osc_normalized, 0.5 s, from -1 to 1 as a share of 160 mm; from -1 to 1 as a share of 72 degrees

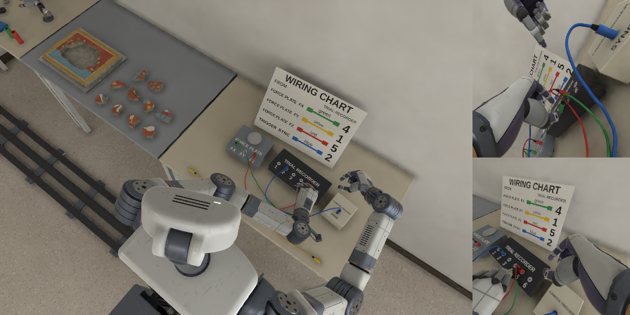R 636 -194 952, -16 55 -82, 96 29 0, 9, tips 15 29 124, 15 64 125, 7 44 74, -10 40 66, -22 39 59. L 553 -86 868, 48 52 -70, -86 10 -51, 10, tips 15 -29 124, 15 -64 126, 7 -43 74, -10 -40 66, -22 -39 59. Base. Camera 12 -135 2087, 36 26 -90, 61 -79 2

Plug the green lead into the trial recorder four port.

[0.000, 0.000, 0.000, 0.000, 0.000, 0.000, 0.80, 0.000, 0.000, 0.000, 0.000, 0.000, 0.000, 0.000, 0.000, 0.000, 0.000, 0.000, 0.000, 0.000, 0.000, 0.000, 0.064, 0.028, -0.118, -0.006, -0.016, -0.004, 0.79, 0.000, 0.000, 0.000, 0.000, 0.000, 0.000, 0.000, 0.000, 0.000, 0.000, 0.000, 0.000, 0.000, 0.000, 0.000, 0.000, 0.000, 0.000]
